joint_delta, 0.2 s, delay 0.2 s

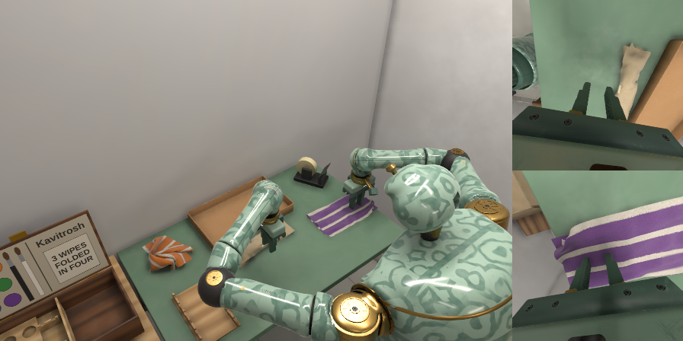R joints 93 49 -84 101 116 -107 89, 538 -247 14, 1 1 -100, 5 100 1, 27. L joints 102 41 -79 107 134 -123 17, 507 174 111, 0 -1 -100, 100 -3 0, 27. Torso joints 200. Base. Camera -165 651 1087, 64 -43 -64, -58 -82 -4

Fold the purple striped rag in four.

R493524507499499502462501 L500500500499500500500500
